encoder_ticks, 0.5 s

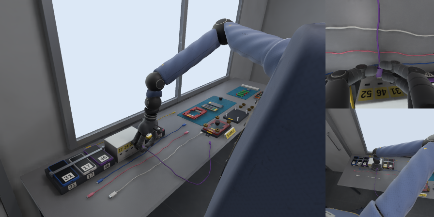R joints 101 38 -125 117 -53 -8 76, 673 -162 49, 10 12 -99, 4 99 13, 6, tips 0 -17 159, 15 8 161, -15 15 160. Torso joints 744. Base. Camera 39 439 707, 59 -68 -44, -74 -67 4
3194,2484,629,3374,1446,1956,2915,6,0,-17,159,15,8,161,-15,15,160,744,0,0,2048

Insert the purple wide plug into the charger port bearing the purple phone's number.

3193,2483,629,3370,1447,1956,2912,0,0,-11,156,15,2,158,-15,13,159,744,0,0,2048
